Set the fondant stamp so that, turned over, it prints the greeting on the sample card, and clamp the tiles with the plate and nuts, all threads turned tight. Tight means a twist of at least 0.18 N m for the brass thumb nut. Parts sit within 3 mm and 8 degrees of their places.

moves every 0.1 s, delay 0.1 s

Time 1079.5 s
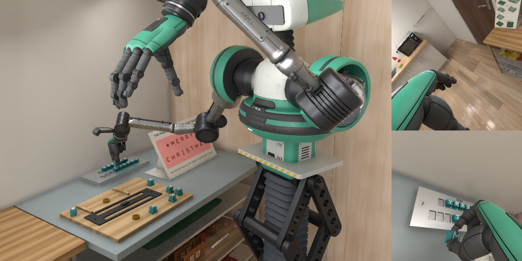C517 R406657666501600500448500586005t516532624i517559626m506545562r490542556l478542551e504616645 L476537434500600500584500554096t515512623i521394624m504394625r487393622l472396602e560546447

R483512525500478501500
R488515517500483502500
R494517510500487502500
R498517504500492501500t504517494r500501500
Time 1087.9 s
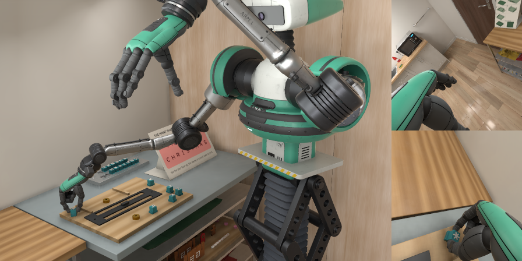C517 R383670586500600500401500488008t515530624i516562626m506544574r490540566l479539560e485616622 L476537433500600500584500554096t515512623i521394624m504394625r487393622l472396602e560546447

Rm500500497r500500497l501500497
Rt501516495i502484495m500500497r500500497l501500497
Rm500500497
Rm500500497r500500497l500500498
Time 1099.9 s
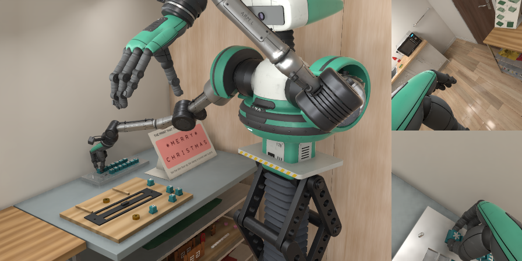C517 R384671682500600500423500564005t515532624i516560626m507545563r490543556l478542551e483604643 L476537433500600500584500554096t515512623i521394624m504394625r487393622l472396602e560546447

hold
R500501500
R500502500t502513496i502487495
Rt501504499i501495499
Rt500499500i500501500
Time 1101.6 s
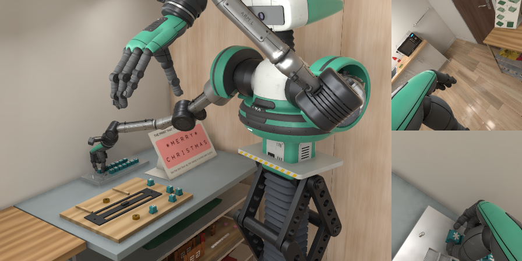C517 R384672682500600500423500564015t514526624i515568626m506544572r490540566l479538558e483604642 L476537433500600500584500554096t515512623i521394624m504394625r487393622l472396602e560546447

Rl500500501
R500493500m500500502
R500480500l500501501
R506472497500495500500
R518471492500485500500e534507527
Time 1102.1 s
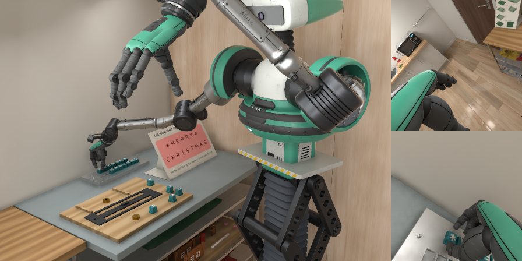C517 R384667681500600500423500563015t515526624i515568626m506544574r490541566l479539559e484604644 L476537433500600500584500554096t515512623i521394624m504394625r487393622l472396602e560546447

R531479484500476500500
R541486479499471500500
R547493476499469499500
R549495475499468500500
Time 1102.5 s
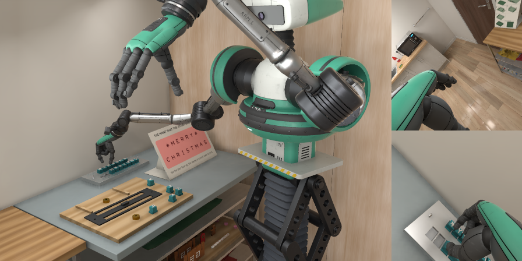C517 R397659674500600500406499535015t515526624i515568626m506544574r490541566l478539560e501608654 L476537434500600500584500554096t515512623i521394624m504394625r487393622l472396602e560546447

R548497474499468500500
R548498474499468500500
R548499474499468499500
R549499474499468499500
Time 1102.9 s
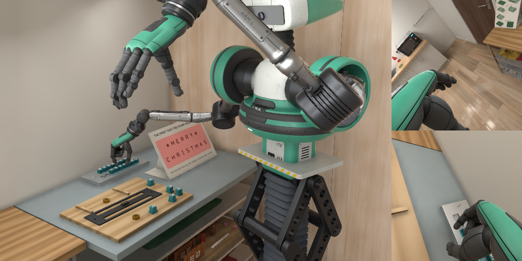C517 R416658663499600501400499492015t515526624i515568626m506544574r490541566l478539560e522609659 L476537433500600500584500554096t515512623i521394624m504394625r487393622l472396602e560546447

R548500474499469499500
R546500475499470500500
R541503478499473500500
R535505481499476500500
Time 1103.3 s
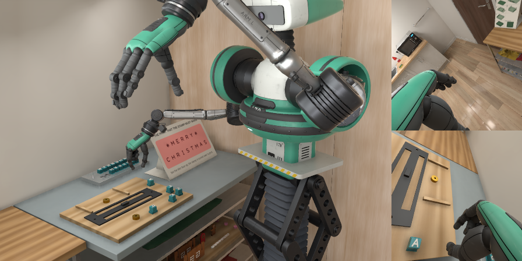C517 R434658652499600501412500452015t515526624i515568626m506544574r490541566l478539560e536606662 L476537434500600500584500554096t515512623i521394624m504394625r487393622l472396602e560546447

R527509485499481499500
R519513490499484499500
R511512494499489499500
R504507498
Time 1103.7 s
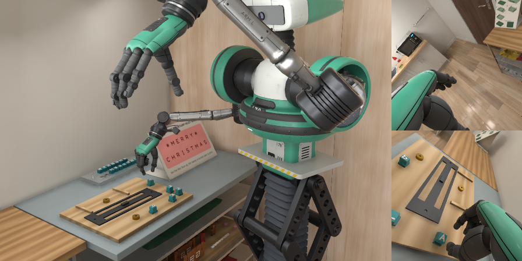C517 R444662646500600500427500431015t515526624i515568626m506544574r490541566l478539560e542605661 L476537433500600500584500554096t515512623i521394624m504394625r487393622l472396602e560546447

hold
hold
hold
R503508498
R505516496500501500500
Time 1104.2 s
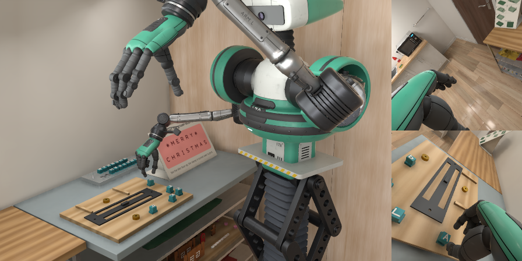C517 R444663646500600500429500430015t515526624i515568626m506544574r490541566l478539560e542605661 L476537433500600500584500554096t515512623i521394624m504394625r487393622l472396602e560546447

R505520497
R502516499
R500510500
hold
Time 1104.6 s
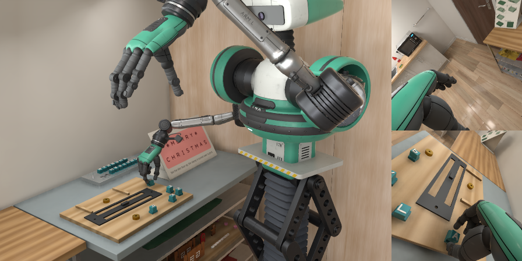C517 R446670645500600500428500430015t515526624i515568626m506544574r490541566l478539560e543607660 L476537433500600500584500554096t515512623i521394624m504394625r487393622l472396602e560546447

hold
Rt501502500i500496499
Rt501504500i500494499
Rt500504500i500495500
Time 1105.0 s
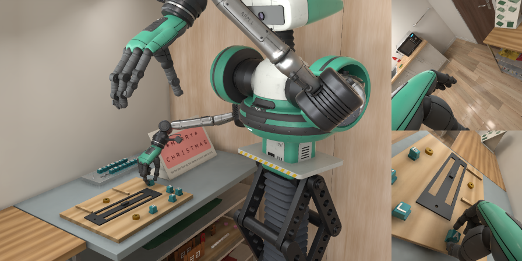C517 R446670645500600500428500430013t515527624i515566625m506544574r490541566l478539560e543607659 L476537433500600500584500554096t515512623i521394624m504394625r487393622l472396602e560546447

Rt500504500i500497500
Rt500503500i500496500
Rt500503500i500495500
Rt500501500i500499500
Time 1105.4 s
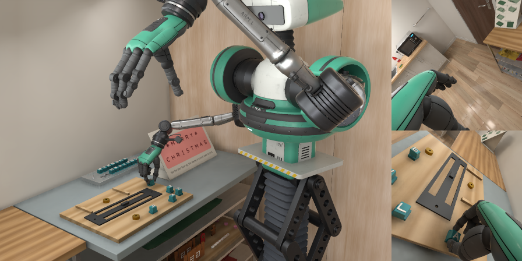C517 R446670645500600500428500430007t515531624i515562625m506544574r490541566l478539560e543607659 L476537433500600500584500554096t515512623i521394624m504394625r487393622l472396602e560546447

Rt501507498i501494498m500500499r500500499l500500499
Rt501513496i502488496m500500497r500500497l501500497
Rt502517494i503485494
Rt501515495m500500497r500500497l501501497
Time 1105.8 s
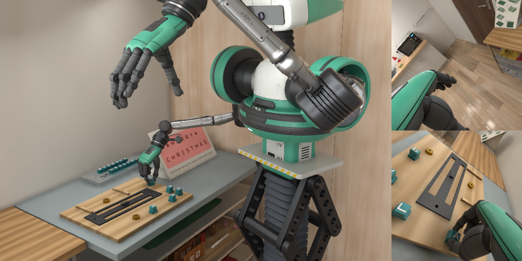C517 R446670645500600500428500430005t515532624i516561625m506544573r490540564l479539558e543607659 L476537433500600500584500554096t515512623i521394624m504394625r487393622l472396602e560546447

Rt501516495i502484494m500500497r500500497
Rm500500497l500500498
Rm500500497r500500497l500500498
hold
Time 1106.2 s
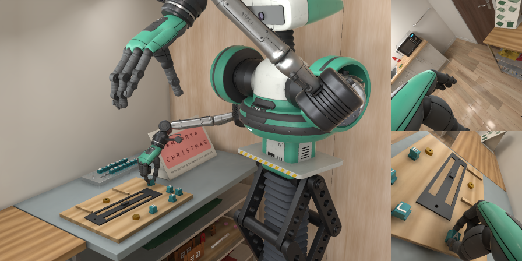C517 R446670645500600500428500430004t515533624i516560625m506544569r490540561l479540554e543607659 L476537433500600500584500554096t515512623i521394624m504394625r487393622l472396602e560546447

Rm500500497r500501497l500501498
R500493500
R500480500m500500497r500501498l500501498
R495471502500506500500
R486470507500515500500m500500497r500501498
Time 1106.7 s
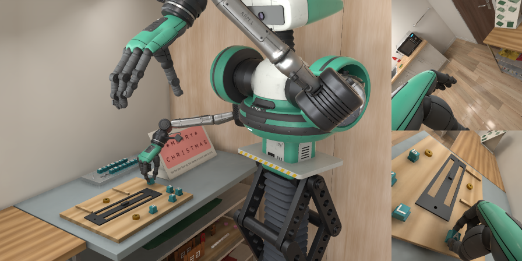C517 R446667645500600500428500430004t515533624i516560625m507544565r490541558l478541552e543606660 L476537434500600500584500554096t515512623i521394624m504394625r487393622l472396602e560546447

R475476512500523500500
R466484517500528500500
R460491519500530500500
R458496521500530500500
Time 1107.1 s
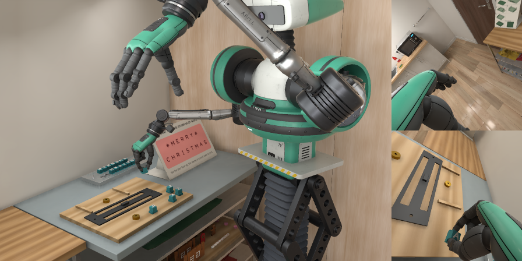C517 R437657650500600500412500453004t515533624i516560625m507544563r490542556l478541551e541606661 L476537433499600500584500554096t515512623i521394624m504394625r487393622l472396602e560546447

R457499521501530500500
R457499521501530500500
R458499520501530500500
R458500520501530500500
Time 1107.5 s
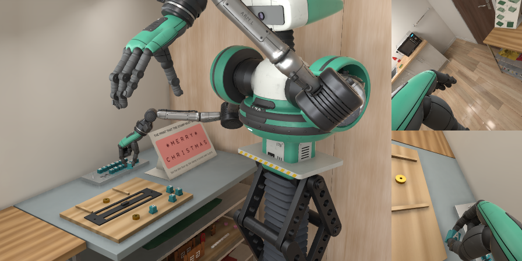C517 R420656659501600499400500492004t515533624i516560625m507544563r490542556l478541551e528609659 L476537434500600500584500554096t515512623i521394624m504394625r487393622l472396602e560546447

R458502520501529500500
R459504519501529500500
R464508517501527500500
R470512514502524500500
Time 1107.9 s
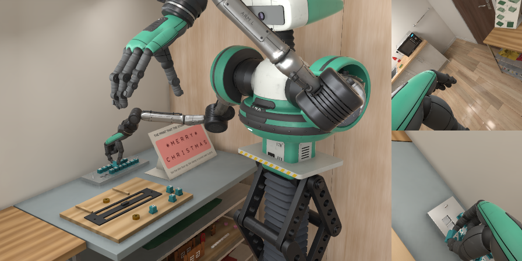C517 R404657667501600499405501532004t515533624i516560625m507544563r490542556l478541551e512611655 L476537433499600500584501554096t515512623i521394624m504394625r487393622l472396602e560546447

R479515510502519500500
R488517506501514501500
R495517502501508501500
R499516500
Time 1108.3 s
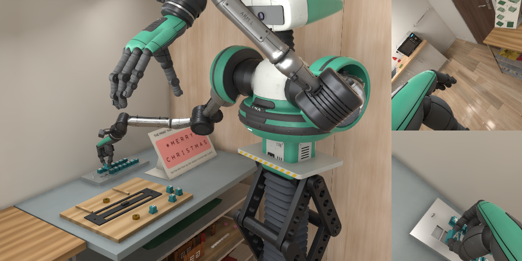C517 R395662672500600499418501557004t515533624i516560625m507544563r490542556l478541551e500611649 L476537433500600500584500554096t515512623i521394624m504394625r487393622l472396602e560546447

R500511500501501500500
hold
hold
hold
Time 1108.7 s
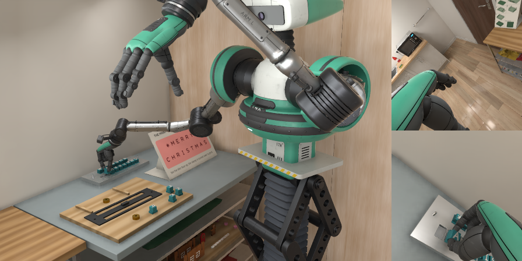C517 R395667673500600500420500560004t515533624i516560625m507544563r490542556l478541551e499612647 L476537433500600500584500554096t515512623i521394624m504394625r487393622l472396602e560546447

R500502501500501500500
R499505503500502500500
R499506503
R499504503500501500500
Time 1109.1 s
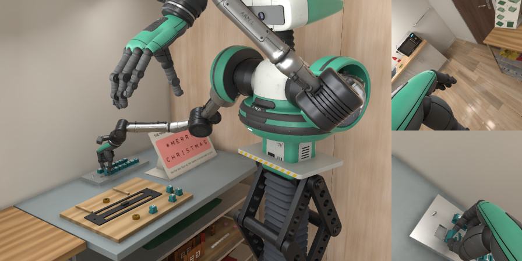C517 R394668673500600500421500561004t515533624i516560625m507544563r490542556l478541551e498612647 L476537433500600500584500554096t515512623i521394624m504394625r487393622l472396602e560546447

R499503502
R500503502
R500504501
R500504500
